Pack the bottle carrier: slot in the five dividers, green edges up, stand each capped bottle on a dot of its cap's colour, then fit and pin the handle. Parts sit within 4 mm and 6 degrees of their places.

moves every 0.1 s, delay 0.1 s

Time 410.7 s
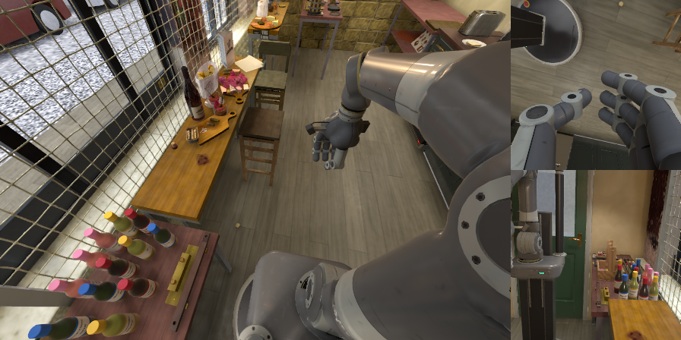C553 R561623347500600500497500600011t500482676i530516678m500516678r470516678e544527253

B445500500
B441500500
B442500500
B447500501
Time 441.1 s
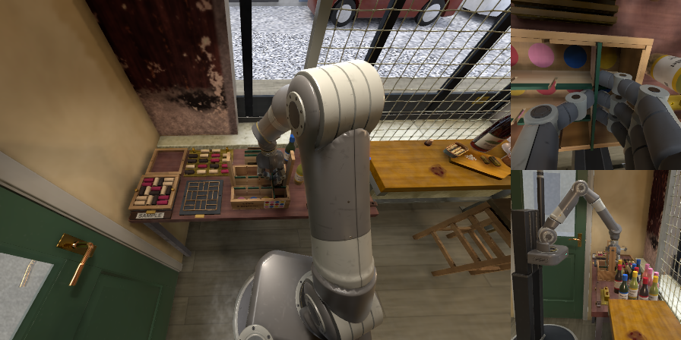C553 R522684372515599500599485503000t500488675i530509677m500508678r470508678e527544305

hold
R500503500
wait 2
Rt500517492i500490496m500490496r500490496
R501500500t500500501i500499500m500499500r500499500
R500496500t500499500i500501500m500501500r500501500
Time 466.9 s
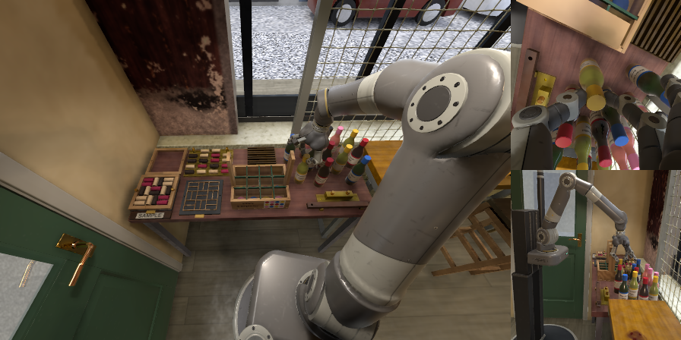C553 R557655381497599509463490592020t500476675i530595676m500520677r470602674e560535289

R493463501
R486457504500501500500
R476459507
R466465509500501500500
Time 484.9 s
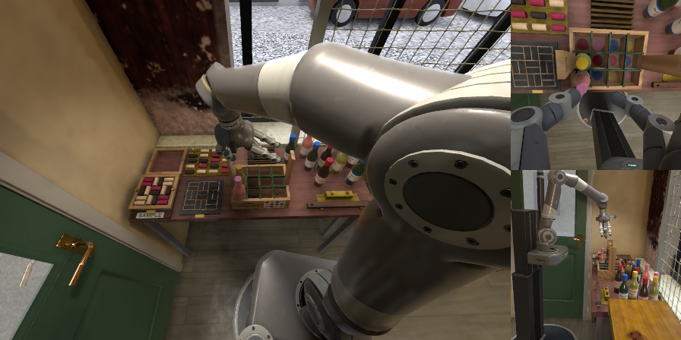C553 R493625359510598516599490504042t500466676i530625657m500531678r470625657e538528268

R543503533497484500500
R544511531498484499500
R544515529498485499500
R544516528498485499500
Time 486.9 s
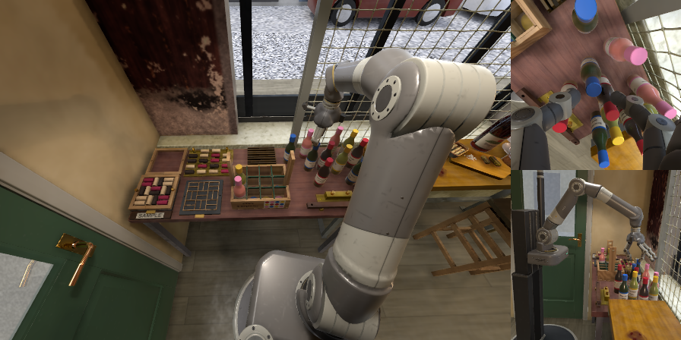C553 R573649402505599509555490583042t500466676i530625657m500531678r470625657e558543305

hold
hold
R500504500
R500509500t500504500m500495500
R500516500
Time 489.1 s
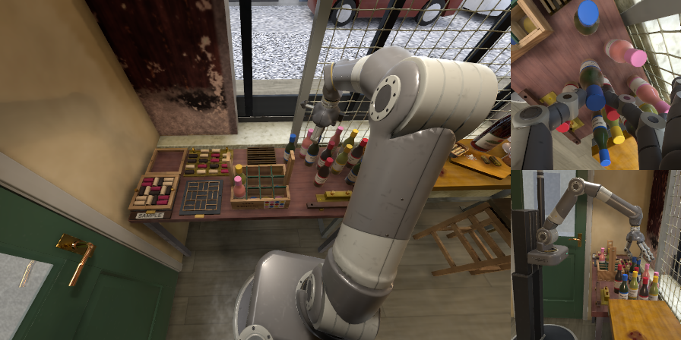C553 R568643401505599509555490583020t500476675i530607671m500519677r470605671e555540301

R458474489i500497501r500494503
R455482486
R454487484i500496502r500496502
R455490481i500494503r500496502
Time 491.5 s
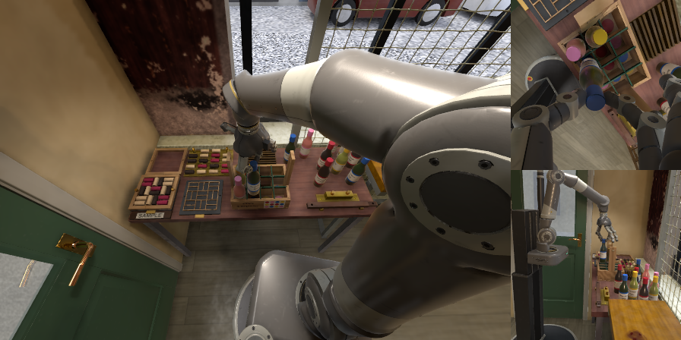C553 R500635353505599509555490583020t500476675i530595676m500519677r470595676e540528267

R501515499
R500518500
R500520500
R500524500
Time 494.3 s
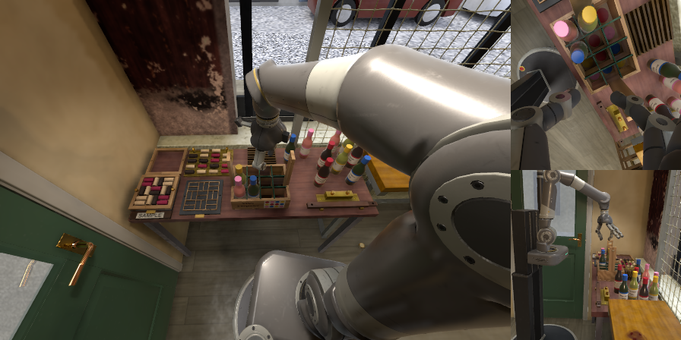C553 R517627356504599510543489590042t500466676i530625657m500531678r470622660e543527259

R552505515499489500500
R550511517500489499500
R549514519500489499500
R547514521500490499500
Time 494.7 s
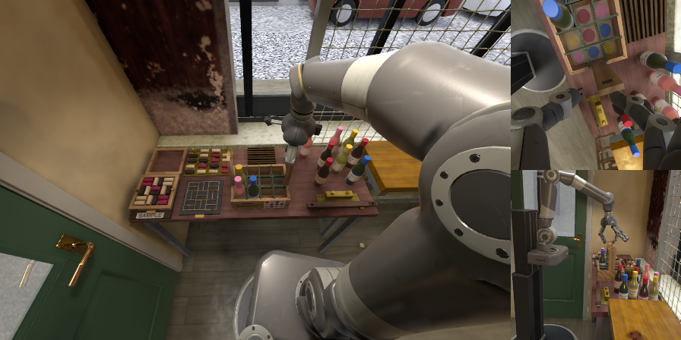C553 R540631363502599510526490596042t500466676i530624657m500531678r470622660e545527264

R547514524500490499500
R546515525501489500500
R544514527501489500500
R543514530501489499500
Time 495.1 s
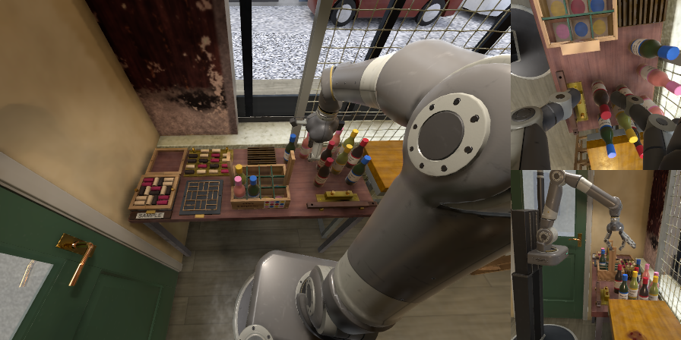C553 R560638374500599510510490599042t500466676i530624657m500531678r470622660e549530277

R540514532500489499500
R539514533500490500500
R538514535501490500500
R536514536501489500500e523520535
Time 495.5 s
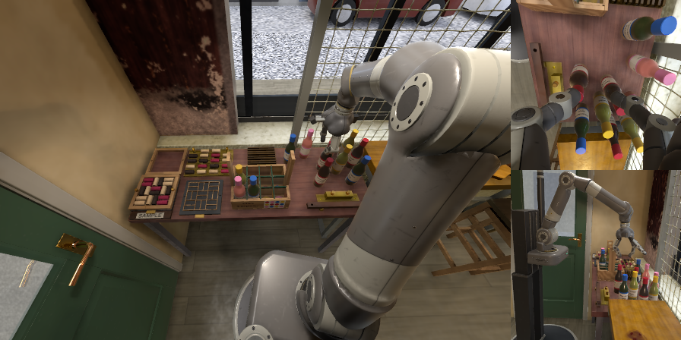C553 R578644389499600509493490599042t500466676i530624657m500531678r470622660e557536294

R530513534501490500500e522520531
R525510529501492499500e517518525
R516506520501495499500
R508504512501497500500
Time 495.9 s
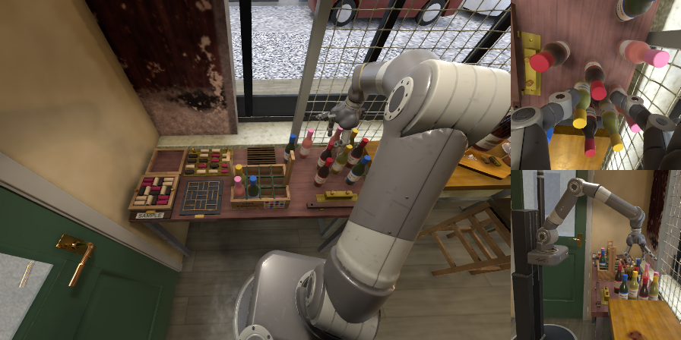C553 R589649401498600509481491598042t500466676i530624657m500531678r470622660e565545306

R503502506
hold
hold
hold
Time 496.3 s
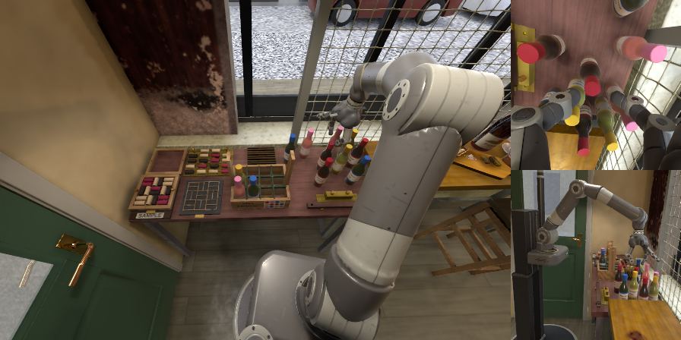C553 R590649403498599510480490597042t500466676i530624657m500531678r470622660e566546307

hold
R500503500
R500508500t500504500m500496500r500503497
R500516499t500505500m500495500
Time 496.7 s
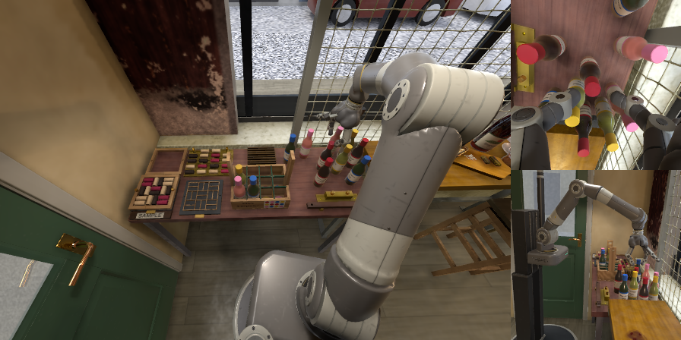C553 R590651403498599510480490597041t500467676i530624657m500531678r470622660e566546308

R500520499t500505500m500495500
R500517499t500505500m500495500
R500511500t500505500m500495500
R500505500t500505500m500495500
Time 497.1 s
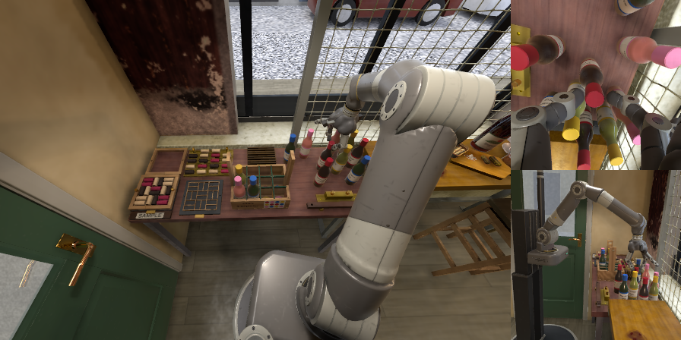C553 R590658402498599510480490597028t500473676i530624657m500524678r470621660e567548310

Rt500501500m500495500
Rt500499500m500495500
Rt500513495i500497502m500480492r500502498
Rt500528488i500493506m500463480r500498501
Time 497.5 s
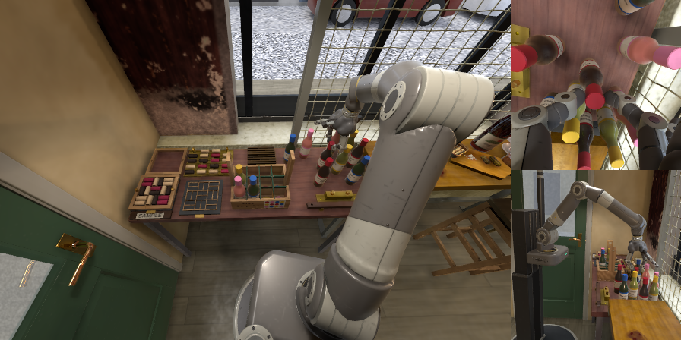C553 R590659402498599510480490597023t500473676i530623658m500520678r470621660e567548310

Rt500538481i500492506m500451468r500495504
R500498500i500492506r500494505
R500494500i500492506m500451468r500495504
R499487500i500492505r500496503
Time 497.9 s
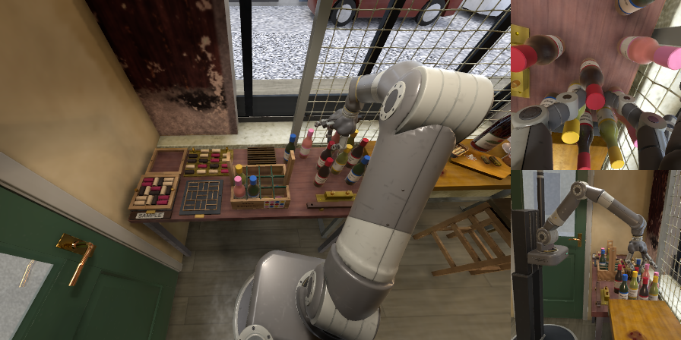C553 R590658402498599510480490597020t500476675i530614665m500519677r470612667e566548309

R495477498501499500500i500492505
R488468497501498500500i500492505r500497502
R475467495500496500500i500492505
R462471492499494500500i500492505
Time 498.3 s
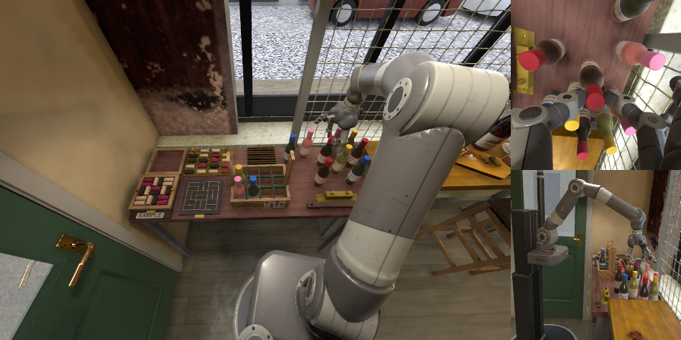C553 R584646401497599511476489597020t500476675i530604672m500519677r470608670e563543304

R454477490499493500500i500491504
R452480488500493500500
R452484487500492500500
R452486486500492500500
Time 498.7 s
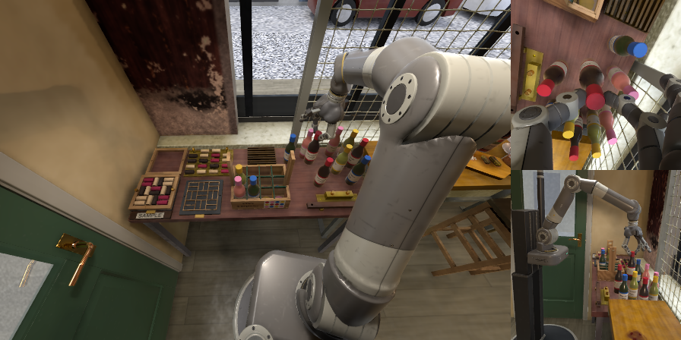C553 R563638396496599510466489593020t500476675i530595676m500519677r470608670e555537296

R452487485499492500500
R452488483499492500500
R452488482500492500500
R453488481500493501500
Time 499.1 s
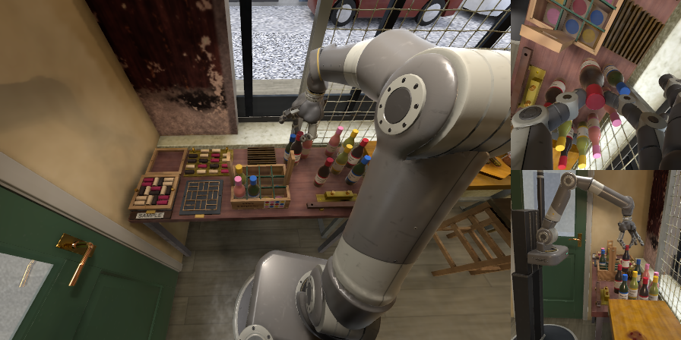C553 R542633389496599510454489588020t500476675i530595676m500519677r470608670e549533288

R454488479499493501500i500500501r500499501
R454488479499492500500
R454489478500492500500
R455490477500492500500
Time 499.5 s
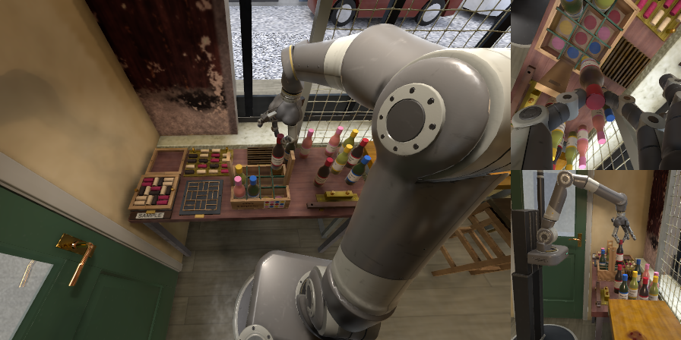C553 R521628380495599509444489582020t500476675i530595676m500519677r470606672e545531281

R456494475499492501500
R458499476499492501500
R466508479500494500500
R475514485500496500500
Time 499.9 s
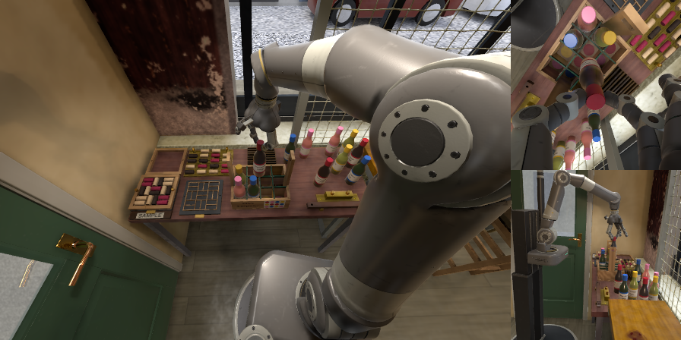C553 R503629370494599508435490576020t500476675i530595677m500519677r470606672e542530276

R488515492
R497511498500499501500
R500505499
hold
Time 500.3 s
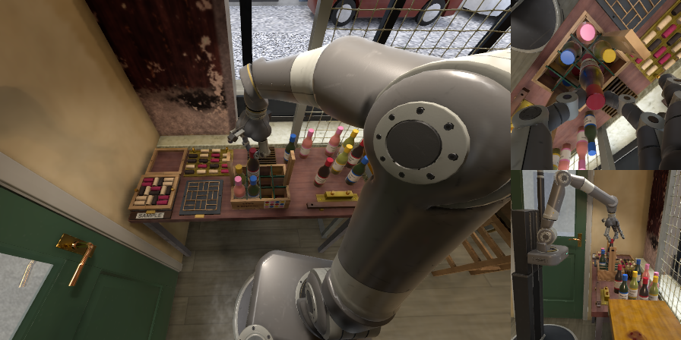C553 R499634367493599508434489574020t500476675i530595677m500519677r470606672e541530277

R500499500
hold
hold
hold
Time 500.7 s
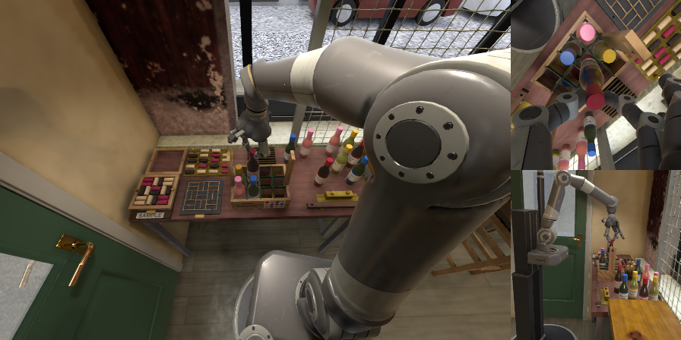C553 R499634368493599508434489574020t500476675i530595677m500519677r470606672e541530277

R500502498
R501507497
R501512497
R501515498
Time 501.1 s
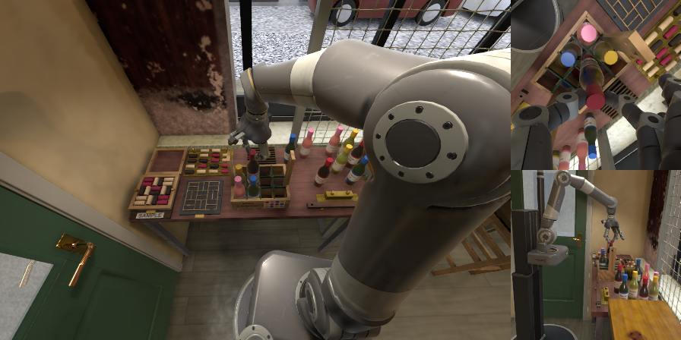C553 R499637367493599508434489574020t500476675i530595677m500519677r470606672e541530278

R500518499
R500520500
R500523500
R500526500
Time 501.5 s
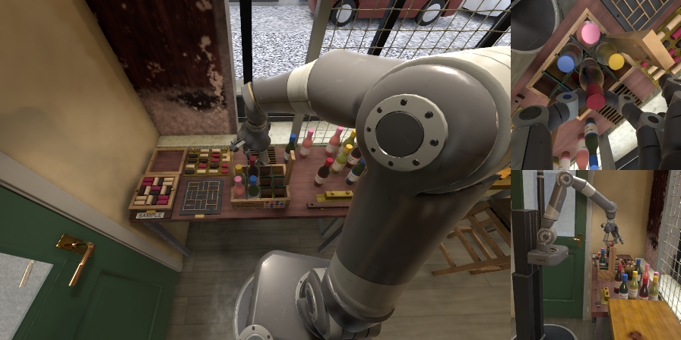C553 R499647367493599508434489574020t500476675i530595677m500519677r470606672e541531282

R501523499
R500517500
R500512499
R500508500t500527488m500460478
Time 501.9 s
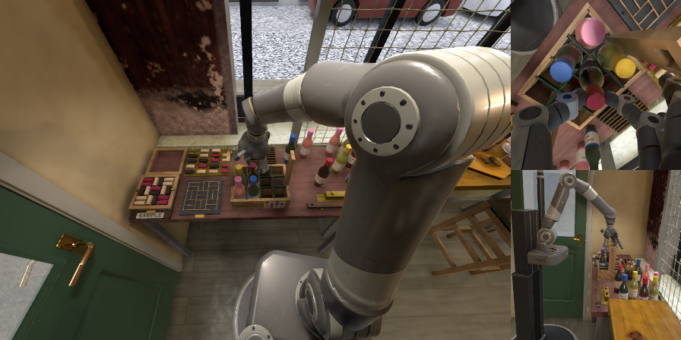C553 R499656367493599508434489574020t500476675i530595677m500519677r470606672e540533287

Rt500510497m500485495r500501500
Rt500499500m500501500
Rt500498500m500501500
Rt500497500m500502500r500500501
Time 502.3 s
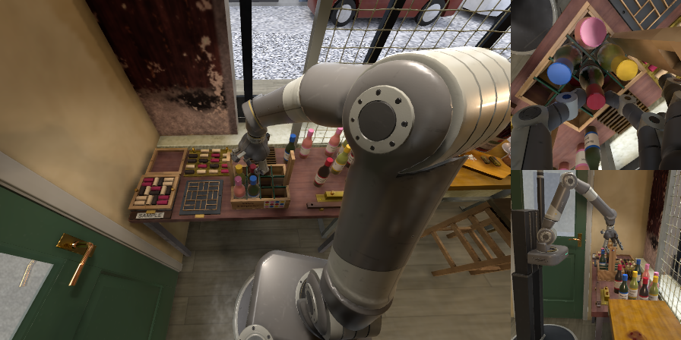C553 R499657367493599508434489574025t500474675i530595677m500522678r470605672e540533287

Rt500496500m500503500r500498502
Rt500491500i500514492m500510499r500509494
Rt500493500i500521488r500508494
Rt500496500i500522486m500506500r500515489
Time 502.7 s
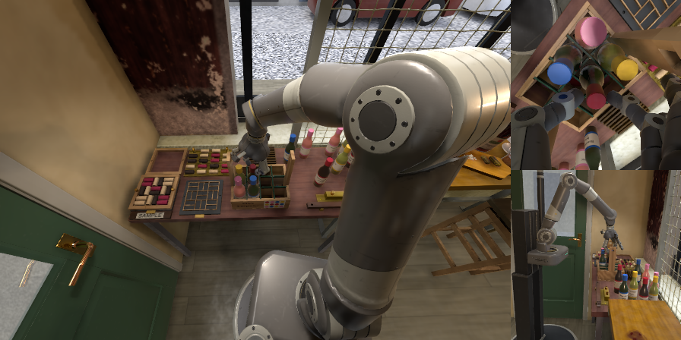C553 R499657367493599508434489574039t500467675i530607670m500530677r470611668e540533287

R500499499i500514490r500512490
R500494499r500509492
R500488500i500508493r500505496
R501478501i500505496
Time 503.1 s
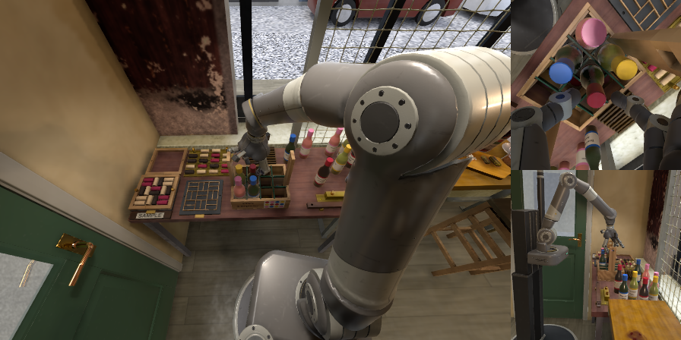C553 R499654367493599508434489574042t500466675i530620661m500532678r470619662e540532286

R503468501i500505496
R509459501r500505496
R517456502
R528461504i500502498r500502498
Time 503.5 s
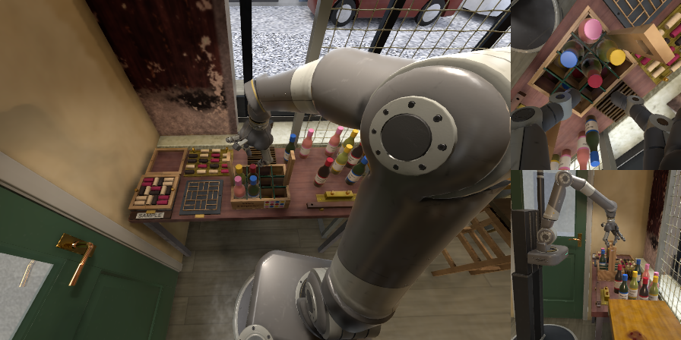C553 R503637367493599509434489574042t500466675i530623659m500532678r470624658e542530277

R537470505
R544481506
R548490507
R550498507
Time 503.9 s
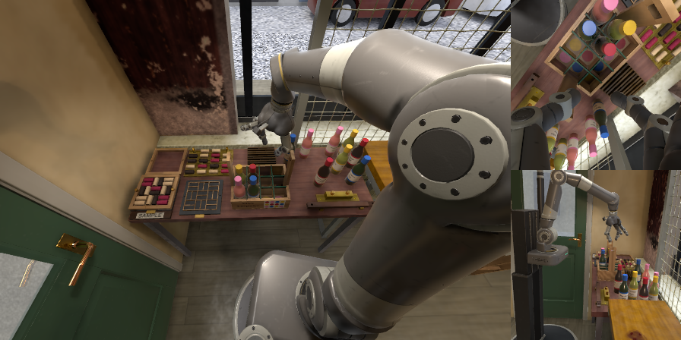C553 R522628370492599508434489574042t500466675i530623659m500532678r470625657e545528272

R550503507
R550506507
R550508507
R550509507
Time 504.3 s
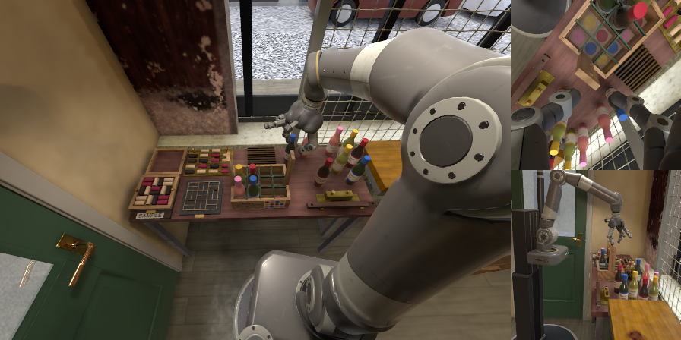C553 R545630373492599508434489574042t500466675i530623659m500532678r470625657e548529274

R550509507
R549510507
R548513507
R546518506
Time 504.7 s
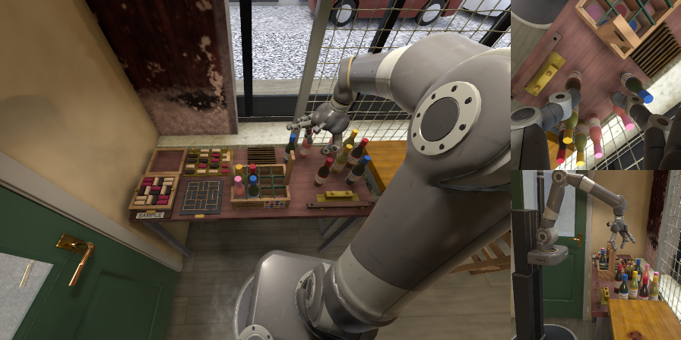C553 R566635376492599508434489574042t500466675i530623659m500532678r470625657e553531280

R542523506
R531526504
R520526503
R509520501
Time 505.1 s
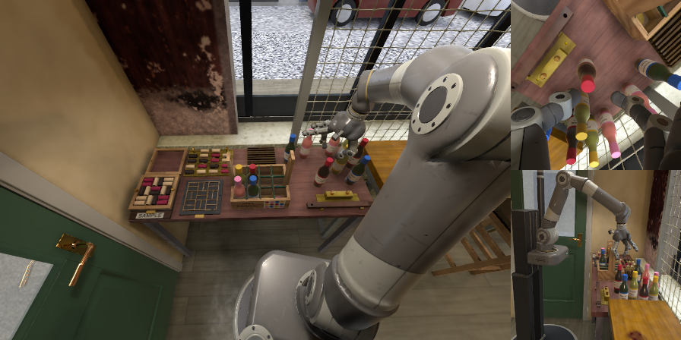C553 R581646378492599508434489574042t500466675i530623659m500532678r470625657e559534287

R503512500
R500505499
hold
hold
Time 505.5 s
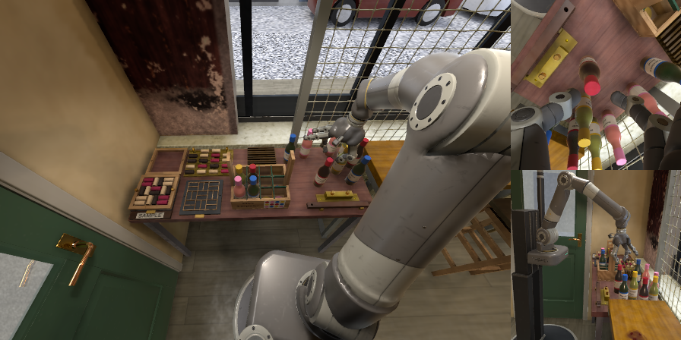C553 R582649378493599508434489574042t500466675i530623659m500532678r470625657e560535289

hold
R500501500
R500504500
R500508500t500503500i500502498m500496500
R500515499t500504500m500495500
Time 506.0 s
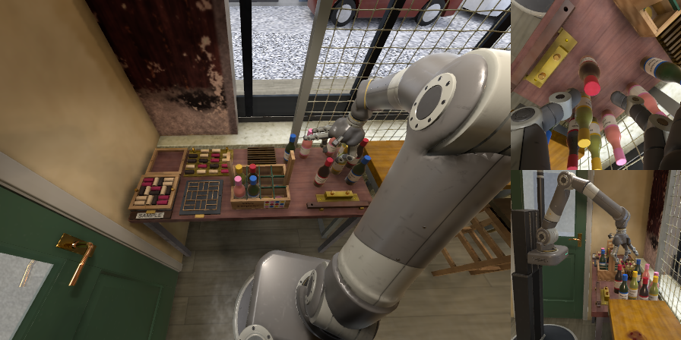C553 R582651378493599508434489574042t500466675i530623659m500532678r470625657e560535289

R501520498
R501518498t500504500m500495500
R500511499t500504500m500495500
R500505500
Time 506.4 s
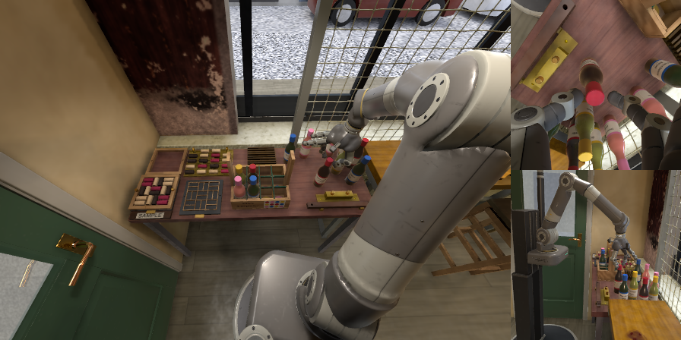C553 R582658377493599508434489574032t500471675i530622659m500526678r470625657e561536292

Rt500504500m500495500
R500500500m500496500
Rt500499500m500495500
Rt500511496i500501499m500481492r500497503
Rt500525489i500497502m500463480r500493506
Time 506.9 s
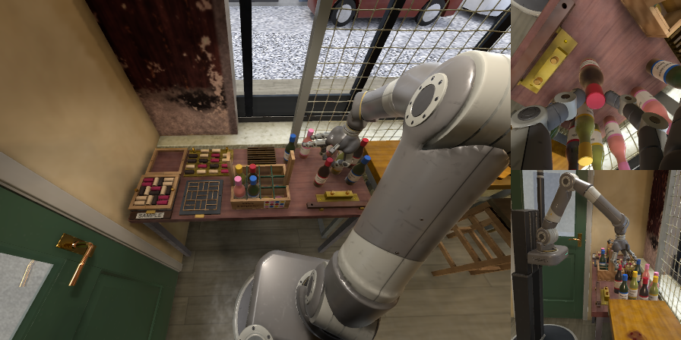C553 R582659377493599508434489574025t500473676i530622659m500521678r470625657e561536292

R500499500t500536482i500494505m500451468r500493506
R500494500i500492506r500492506
R499486500t500535483i500494504r500492506
R496475501500499500500i500496503r500492506
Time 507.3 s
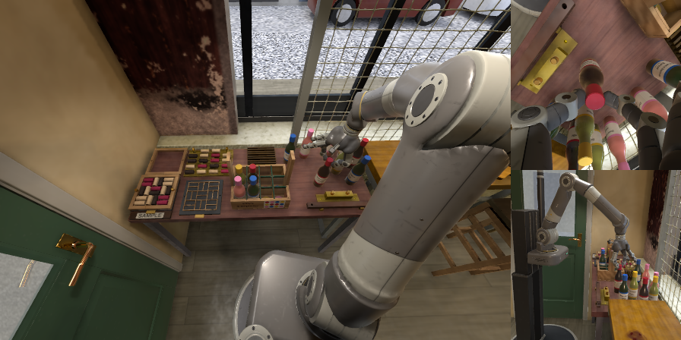C553 R582657377493599508434489574020t500475674i530611668m500519677r470616664e561536291

R490465503500498500500i500499500r500492505
R477462507500497500500r500492505
R464466510500496500500i500501499r500493504
R455473513499495500500i500495503r500492504
